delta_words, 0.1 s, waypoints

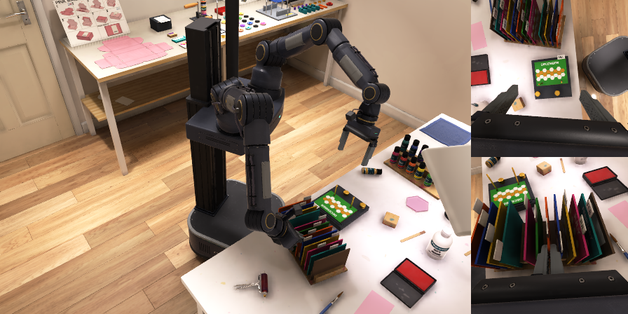R 215 977 760, 64 72 26, 38 0 -93, 3. L 413 829 1011, -22 94 -26, -45 14 88, 110. Base. Camera 1826, 0 64 77, 100 0 0

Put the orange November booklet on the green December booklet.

R left 8 up 18 near 4 tipaway 0 close 3 L up 1 away 1 cw 1 B501500500
